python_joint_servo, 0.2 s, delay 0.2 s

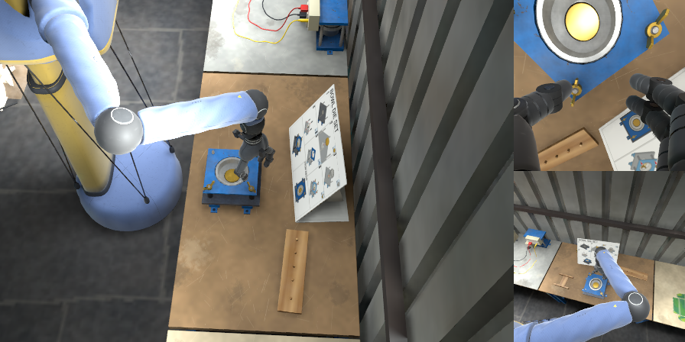R joints 92 66 -114 102 -68 -4 81, 670 -532 157, 1 0 -100, 72 70 0, 70, tips 0 -45 177, 15 47 178, -15 47 178. Torso joints 926. Base. Camera 676 -1593 1811, 0 54 -84, 100 -1 -1
arm.servo_j([1.611, 1.157, -1.984, 1.788, -1.195, -0.078, 1.413])
arm.gripper.move(0.070)
arm.move_thumb(0.000, -0.045, 0.177)
arm.move_index(0.015, 0.047, 0.178)
arm.move_middle(-0.015, 0.047, 0.178)
torso.move(0.926)
base.move(0.000, 0.000, 0.000)

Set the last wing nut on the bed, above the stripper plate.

arm.servo_j([1.625, 1.144, -1.970, 1.835, -1.223, -0.080, 1.401])
arm.gripper.move(0.061)
arm.move_thumb(0.000, -0.041, 0.168)
arm.move_index(0.015, 0.039, 0.166)
arm.move_middle(-0.015, 0.039, 0.166)
